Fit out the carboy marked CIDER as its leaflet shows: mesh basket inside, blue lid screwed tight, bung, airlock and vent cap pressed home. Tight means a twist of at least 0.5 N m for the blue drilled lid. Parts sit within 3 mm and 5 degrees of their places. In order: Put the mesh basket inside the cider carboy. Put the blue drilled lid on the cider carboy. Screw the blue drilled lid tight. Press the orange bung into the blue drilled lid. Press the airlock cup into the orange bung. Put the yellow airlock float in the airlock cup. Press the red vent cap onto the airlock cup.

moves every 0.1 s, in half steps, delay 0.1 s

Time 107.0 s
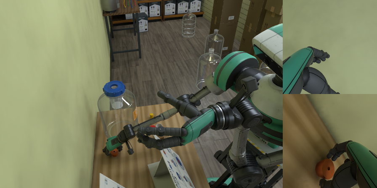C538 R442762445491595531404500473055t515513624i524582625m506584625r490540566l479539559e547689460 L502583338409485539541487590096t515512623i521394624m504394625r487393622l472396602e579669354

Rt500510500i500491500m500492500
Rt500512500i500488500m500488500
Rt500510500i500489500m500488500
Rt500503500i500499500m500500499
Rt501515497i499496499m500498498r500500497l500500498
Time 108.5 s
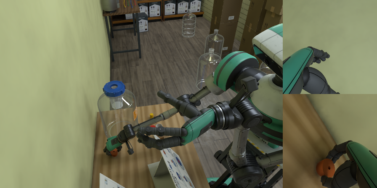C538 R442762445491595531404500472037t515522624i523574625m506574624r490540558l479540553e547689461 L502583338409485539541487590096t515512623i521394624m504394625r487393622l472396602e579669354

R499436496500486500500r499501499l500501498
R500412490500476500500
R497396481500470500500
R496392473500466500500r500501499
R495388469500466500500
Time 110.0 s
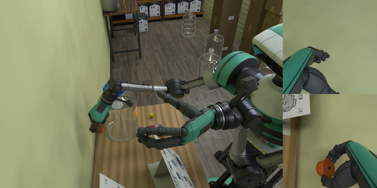C538 R438683424471594516454501411037t515522624i523574625m506574624r490542556l478541551e533670470 L502583338409485539541487590096t515512623i521394624m504394625r487393622l472396602e579669354

R497400467498470500500
R496418475500474500500
R497438481500482500500
R500464490498490500500
R501484496
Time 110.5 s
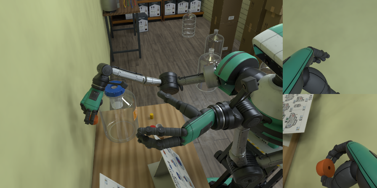C538 R437661417469595509475501403037t515522624i523574625m506574624r490542556l478541551e525654461 L502583338409485539541487590096t515512623i521394624m504394625r487393622l472396602e579669354

hold
R500498500
hold
hold
Le502502490
Le504504476
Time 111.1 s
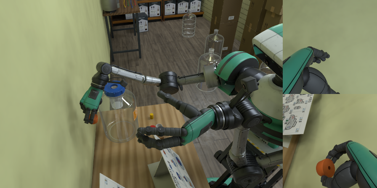C538 R437660417469595508476500403037t515522624i523574625m506574624r490542556l478541551e524652461 L502583338409485539542487590096t515512623i521394624m504394625r487393622l472396602e579669354

hold
hold
Le501502492
hold
hold
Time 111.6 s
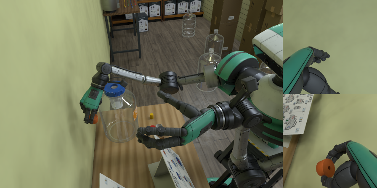C538 R437661417469595508476500403037t515522624i523574625m506574624r490542556l478541551e524652461 L502583338409485539541487590096t515512623i521394624m504394625r487393622l472396602e579669350

hold
B500498493
B498495479
R499498504500498500500 B497491462
B496488448
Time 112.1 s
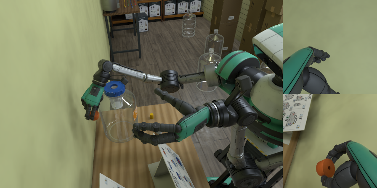C538 R437661426470595510472501404037t515522624i523574625m506574624r490542556l478541551e526652465 L499583343411485543545486588096t515512623i521394624m504394625r487393622l472396602e577669352

B495485439
B494484435
Ri499485497m499488497r500501500 B495485436
R502498498 L504498498 B496487442
B496489454
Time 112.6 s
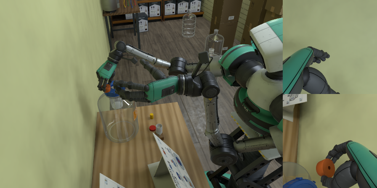C538 R446660478472595515451500413037t515522624i524574625m506574625r490543556l478541551e540652493 L488583384423485562564487576096t515512623i521394624m504394625r487393622l472396602e566669372

B497493469
B499497486
hold
hold
hold
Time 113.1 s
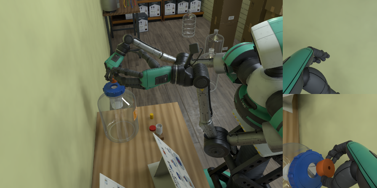C538 R452660493473595518445500417037t515522624i524574625m506574625r490543556l478541551e549652504 L487583396428485568570487571096t515512623i521394624m504394625r487393622l472396602e563669382

hold
hold
R500508502
R498520502
R497532505
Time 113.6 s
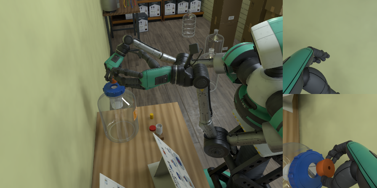C538 R451662494473595518445500416037t515522624i524574625m506574625r490543556l478541551e549652504 L487583397428485568570487571096t515512623i521394624m504394625r487393622l472396602e563669382

R497540507
R499536504
R500526502
R502514500
R502510500
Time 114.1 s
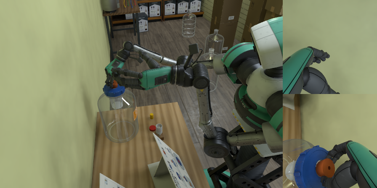C538 R451670495474595518445500416038t515521624i524574625m506574625r490543556l478541551e550656505 L486583396428485568570487571096t515512623i521394624m504394625r487393622l472396602e563669382

R500506500
R500504500t501521495i499488498m500491498
Rt500508499i500496499m500497499
Rt500499500i500501500m500500499
R500500500m500501500
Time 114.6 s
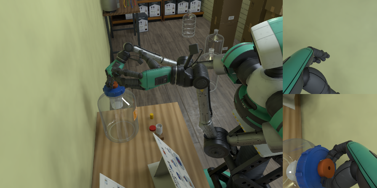C538 R451672494473595518445500416041t515520624i524575625m505576625r490543556l478541551e551657505 L486583396428485568570487571096t515512623i521394624m504394625r487393622l472396602e563669382

Rt501499500i500501500m500501500
Rt500499500i500502500m500502500
Rt500494500i500505500m500505500r500499501l500499501
Rt500493500i499506500m500506500r500498504l501497503
Rt500495500i499504500m501504500r500499503l500498505
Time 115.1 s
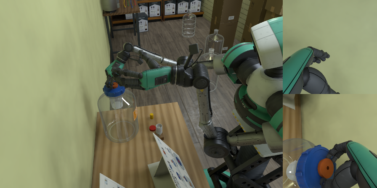C538 R451672494474595518445500416050t515515624i524580625m506580625r490542557l478541551e551657505 L486583396428485568570487571096t515512623i521394624m504394625r487393622l472396602e563669382

Rt500499500i499501500m501500500r500499507
R502496500i500498500r500499505l500500503
R502488500m500498500r500499505l500501503
R500478502498500498500
R503476516495500493500r500500502l501500502
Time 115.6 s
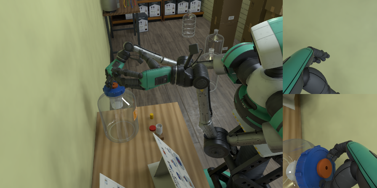C538 R451670495474595517445500416053t515513624i524581625m506581625r490540565l478539557e551657505 L486583396428485568570487571096t515512623i521394624m504394625r487393622l472396602e563669382

R509484529494500489500
R510492535494500489500
R508498533494500489500l500500501
R504500520495500493500
hold
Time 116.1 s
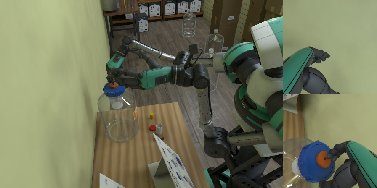C538 R453668502482598511445500417053t515513624i524581625m506581625r490540566l479539559e549650506 L487583396428485568570487571096t515512623i521394624m504394625r487393622l472396602e563669382

hold
hold
hold
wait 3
R502498502
hold
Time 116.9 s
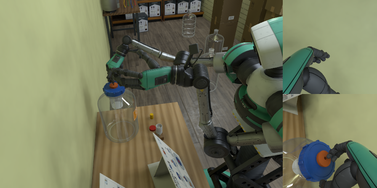C538 R453668502483598511445500417053t515513624i524581625m506581625r490540566l479539559e549650506 L486583396428485568570487571096t515512623i521394624m504394625r487393622l472396602e563669382

hold
R500500502
hold
hold
R500504500
R500510500
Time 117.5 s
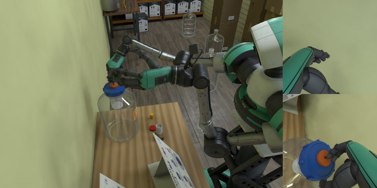C538 R454668502483598511445500417053t515513624i524581625m506581625r490540566l479539559e549650506 L486583396428485568570487571096t515512623i521394624m504394625r487393622l472396602e563669382

R502512500
R502512500
R500514500
R500514500
R502516500i500501500
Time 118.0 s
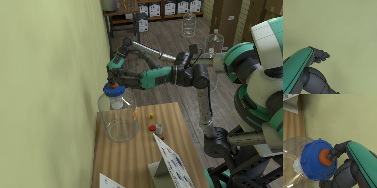C538 R454671502482598511445499417052t515513624i523580625m506581625r490540566l479539559e550651506 L487583396428485568570487571096t515512623i521394624m504394625r487393622l472396602e563669382

R500522500
R500526500i501502500
R500530500
R500534502i502503500
R500536502i502504501m501501502
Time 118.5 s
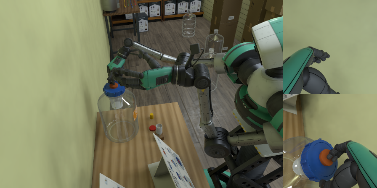C538 R454671502480598509445497417052t515513624i522579625m506580624r490540566l479539559e550653506 L487582396428484568570487571096t515512623i521394624m504394625r487393622l472396602e563669382

R500538502i503504501
R498540500i503504501
R498540500
Ri503505501m501501503
hold
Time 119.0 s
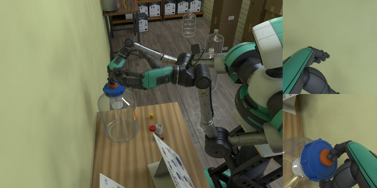C538 R454671502479597508445495417052t515513624i523579625m506580624r490540566l479539559e551654507 L488582396428484568570487571096t515512623i521394624m504394625r487393622l472396602e563669382

Ri504506501m502501503
R500538500
R500526500m501502503
R502512500i504507500m501502503
R511492494507496493500
R526474489i503506500
R557474480506494499500
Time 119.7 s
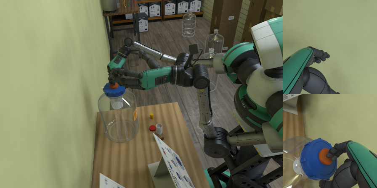C538 R455670501481598510446498416055t515513624i526584626m507583627r490540566l479539559e551653507 L486583396428485568570487571096t515512623i521394624m504394625r487393622l472396602e563669382

R586486470504494501500i499500500m499499498
R598512468502494502500i497496500
R596532469502494502500m499499498
R588552470502494500500i498496500
R580566469502494500500
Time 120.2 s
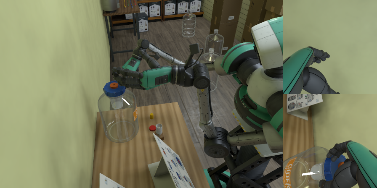C538 R477672492478597512450500414054t515513624i524583626m506581625r490540566l479539559e564669515 L487582396428485568570487571096t515512623i521394624m504394625r487393622l472396602e563669382

R570578473
R565584476500496502500
R561588477500494502500
R557590478
R553592480502496500500
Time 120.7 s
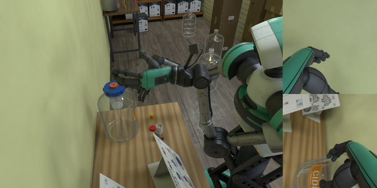C538 R494694484476596512454499411053t515513624i524581626m506581625r490540566l479539559e584684519 L487583396428485568570487571096t515512623i521394624m504394625r487393622l472396602e563669382

R551592481502496502500
R553592478502496502500
R553590480502496502500
R548588483500496502500
R540580485500496502500
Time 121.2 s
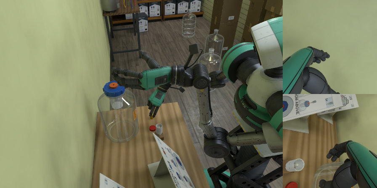C538 R508718478474596513457500410053t515513624i524581626m506581625r490540566l479539559e604692518 L487583396428485568570487571096t515512623i521394624m504394625r487393622l472396602e563669382

R528560489500496502500
R517538495
R508520497
R504510497
R502504500
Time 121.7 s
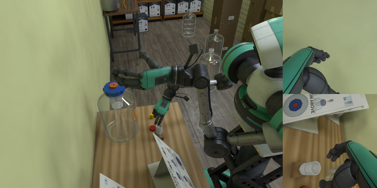C538 R513730475472595512459499409053t515513624i524581626m506581625r490540566l479539559e614694516 L487583396428485568570487571096t515512623i521394624m504394625r487393622l472396602e563669382

hold
hold
R498512498
R497526496e500508488
R495542497e501512484
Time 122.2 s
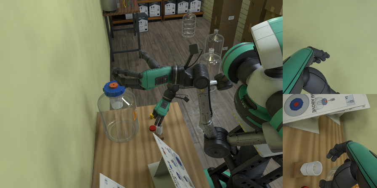C538 R513733475472595512459500409053t515513624i524581626m506581625r490540566l479539559e614694515 L487583396428485568570487571096t515512623i521394624m504394625r487393622l472396602e563669382

R497552494
R497552496
R500544500t500503500i500497500m500497500
R500532500t500505500i500498500m500498500
R502522500t501516498i500492499m500492498r500500498l500500498
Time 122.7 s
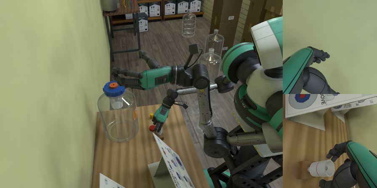C538 R513745474473595512459500409051t515514624i524580626m506580625r490540566l479539559e614697512 L486583396428485568570487571096t515512623i521394624m504394625r487393622l472396602e563669382

R502510500t500503500i500498500m500498500r499500500l501500500
Rt500497500r500500501l500500501
R500500500r500500501
Rt500504501i500494500m500495501
Rt500511500i500488500m500489500
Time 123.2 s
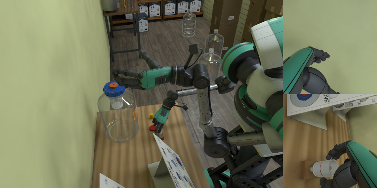C538 R513747474472595512459500409045t515517624i524577626m506577625r490540566l478539560e615697511 L487583396428485568570487571096t515512623i521394624m504394625r487393622l472396602e563669382

Rt500512500i500488500m500488500
Rt500504499i500498499m500498499l501500499
Rt502520495i499492497m500494497r500500498l501500498
Rt504535487i498485495m499487494r500500497l501500497
Rt505540483i497480493m499482492r500500497
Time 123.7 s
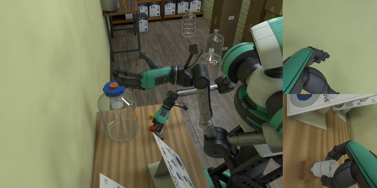C538 R513747474472595512459499409031t515524624i524570625m506570625r490540565l479539559e615697511 L487583396428485568570487571096t515512623i521394624m504394625r487393622l472396602e563669382

Rt504538484r500500497l501500497
Rt504538484i497477493m500480492r500500497
Rr500500497l500500498
Rr500500497l500500498
hold
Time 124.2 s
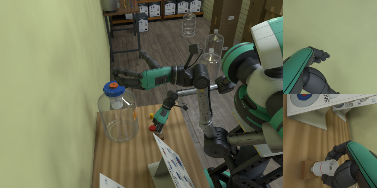C538 R513747474472595512459500409028t515526624i524569625m507569625r490540561l479539555e615697511 L487583396428485568570487571096t515512623i521394624m504394625r487393622l472396602e563669382

Rt505538483r500501497l500501498
R500490500
R500476500t505537484i497479493m498482492l500501498
R500460500
R500446498t505536485m499482493r499501499l500501499
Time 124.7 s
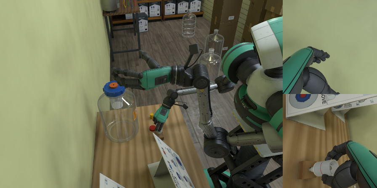C538 R513744474472595512459500409028t515526624i524569625m506569625r490541558l479541552e614697512 L486583396428485568570487571096t515512623i521394624m504394625r487393622l472396602e563669382

R494430501e487494508
R486414502500502500500
R476402504500504500500r500501499l500501499
R467398508500504498500
R459396511500504498500
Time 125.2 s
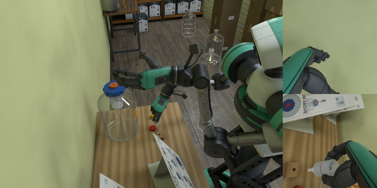C538 R509722475472595513458500409028t515526624i525569625m507569625r490542556l478542551e609694515 L487583396428485568570487571096t515512623i521394624m504394625r487393622l472396602e563669382

R457396510500504500500t506535485i497480493m499483493r500501499e430480505
R457396510500504500500i497480494e429478499
R459396509t506535486r500501500
R459396509498504500500
R459396507
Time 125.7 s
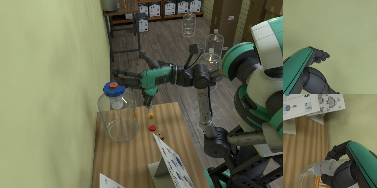C538 R498694479473595514454500411028t516526624i525570625m506569625r490543556l478542551e591688518 L487583396428485568570487571096t515512623i521394624m504394625r487393622l472396602e563669382

R457396508498504500500
R455398510500504500500e425452487
R451400511500504500500e425448481
R447404512498504500500
R438410515498504500500
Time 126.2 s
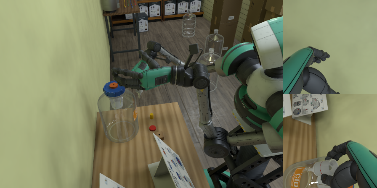C538 R485667483474596514451500413029t517526624i525570625m506569625r490543556l478542551e570675517 L486583396428485568569487571096t515512623i521394624m504394625r487393622l472396602e563669382

R428418519500504502500
R418430521500504502500t503535486m499484494
R409444523498504502500
R405464525498506502500
R407484525500506502500
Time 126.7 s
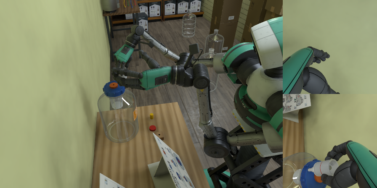C538 R464648490475596514447499415028t516526624i525570625m506569625r490543556l478542551e553655510 L487583396428485568569487571096t515512623i521394624m504394625r487393622l472396602e563669382

R426500517500504502500
R453506510501504504500
R477508506
hold
hold
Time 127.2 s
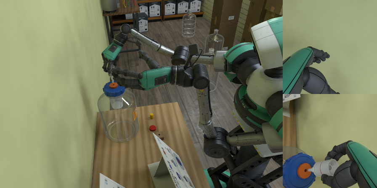C538 R451647495476596515444499417029t516525624i525570626m506569625r490543556l478542551e546641502 L486583396428485568570487571096t515512623i521394624m504394625r487393622l472396602e563669382

hold
hold
R498502500500500498500
R498508502497500496500
R498512502497500494500
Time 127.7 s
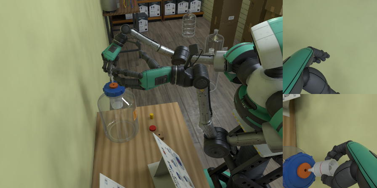C538 R450648495476596515444499417030t516525624i525570626m506570625r490543556l478542551e546641502 L486583396428485568570487571096t515512623i521394624m504394625r487393622l472396602e563669382

R498514502
R500516500500500498500
R500520500
R500522500
R500524502
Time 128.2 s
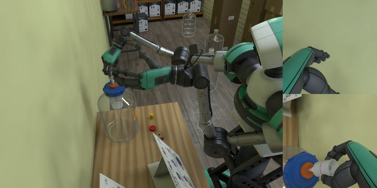C538 R450653495478597514444499417030t516525624i525570626m506570625r490543556l478542551e546641502 L486583396428485568570487571096t515512623i521394624m504394625r487393622l472396602e563669382

R502526502
R502524500
R500522500
R500520502
R500524502t504535486i496478493
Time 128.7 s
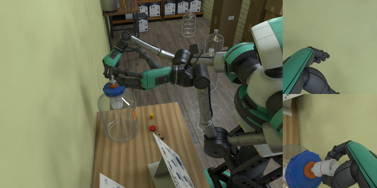C538 R450657495477596514444499417030t515525624i525570626m506570625r490543556l478542551e547646503 L487582396428484568570487571096t515512623i521394624m504394625r487393622l472396602e563669382

R498526502
R496526503
R494528503t505537485
R497528505t506539483i498477492m500482493
R497530505t506540483i498478493m500480492
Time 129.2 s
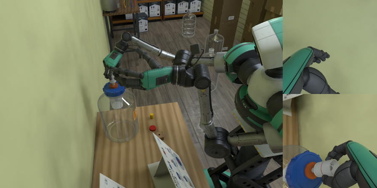C538 R451658494476596514444498417030t514525624i523570625m505570625r490543556l478542551e547647503 L487582396428484568570487571096t515512623i521394624m504394625r487393622l472396602e563669382

hold
R497532505
hold
hold
R496516503499500496500t503521494i499489498m500490497
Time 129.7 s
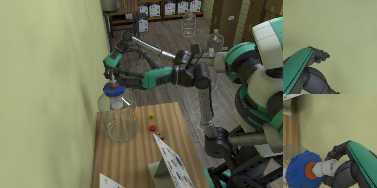C538 R451658494476596513444498417030t513525624i524570625m505570625r490543556l478542551e547647503 L487582396428484568570487571096t515512623i521394624m504394625r487393622l472396602e563669382

R498502502500500500500t501500500i500499500m500499500
R500500502t500499500i500501500m500501500
Rt500499500i500501500m500501500
Rt500499500i500502500m500502500
Rt500498500i500502500m500502500
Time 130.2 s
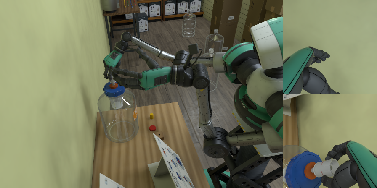C538 R451658494476596513444498417035t513523624i524572626m505572625r490543556l478542551e547648504 L486583396428485568570487571096t515512623i521394624m504394625r487393622l472396602e563669382

R500500500t501492500i499506500m500506500r500498504l500498503
Rt501494500i499506499m501507499r500499503l500499503
Rt501496500i499504499m501505499r500498507l501497504
R500496500t501500500i500499500m501500500l501499505
R502484500m500497500r500500504l500500503
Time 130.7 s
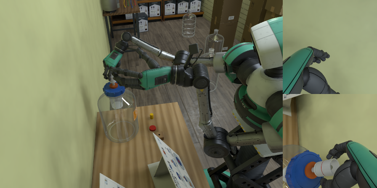C538 R451658495476596513444498417047t514517624i523579625m506580625r490541561l478540554e547648504 L486583396428485568570487571096t515512623i521394624m504394625r487393622l472396602e563669382

R502472500r500500502l500500503
R500460498m500498500r500500502
R500454498
R500462498r500500502l501500501
R500474500r500499501l501500501
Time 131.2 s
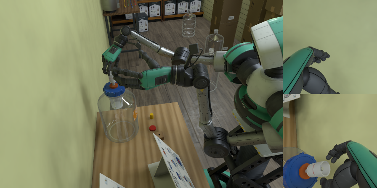C538 R451649495476596513444498417044t515517624i524577626m506576625r490541565l478539558e546642502 L486583396428485568570487571096t515512623i521394624m504394625r487393622l472396602e563669382

R500486500
hold
Rl500500501
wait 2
Rt500497501i499504501m500496498
Rt500488502i497514502m499480487
Rt500478501i495523500m499472471
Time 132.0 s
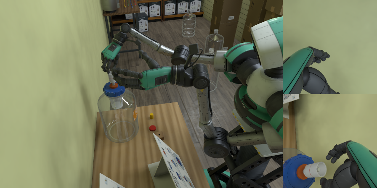C538 R451646495476596514444498417045t515517624i523577626m506575625r490540566l479539560e545640502 L486583396428485568570487571096t515512623i521394624m504394625r487393622l472396602e563669382

Rt500475498i494523497m500473458
Rt500482497i494515496m501487464
Rm501495482
Rm501498493
Rm500500496
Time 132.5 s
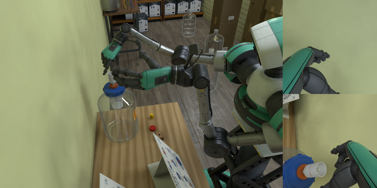C538 R451646495476596514444498417069t515489623i516603625m506544578r490540566l479539560e545640502 L486583396428485568570487571096t515512623i521394624m504394625r487393622l472396602e563669382

R504498499t501502501i500497501
R513488504t501508501i500491501m500501498
R528478507500502500500t500511501i500488501
R556480504500504502500t500513501i500489500
R582492502502504502500i500490499
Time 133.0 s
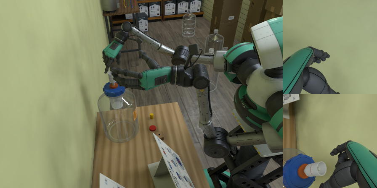C538 R453644495476596514443498418061t515493624i515594626m506544574r490540566l479539560e546641504 L486583396428485568570487571096t515512623i521394624m504394625r487393622l472396602e563669382

R594520505502504500500t500505499i500490500
R595546509502506500500t500503498i500489500
R588566515t500508499i500495500
R577576519502504498500t500511500i500495500
R567584524502504498500t500511500i500497500
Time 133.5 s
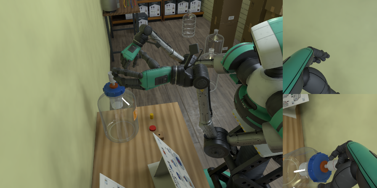C538 R477652495474595517440498420040t515506624i515579626m506544574r490540566l479539560e561662517 L487583396428485568570487571096t515512623i521394624m504394625r487393622l472396602e563669382

R560588530500504498500t500508500i501488499m500500499r500501499l500500499
R553592535500504498500t500499500i500499500m500499500r500501500l500499500
R548594538502504500500t500501500m500500501
R542596539502504500500t500501500m500500501r500500501
R536598540
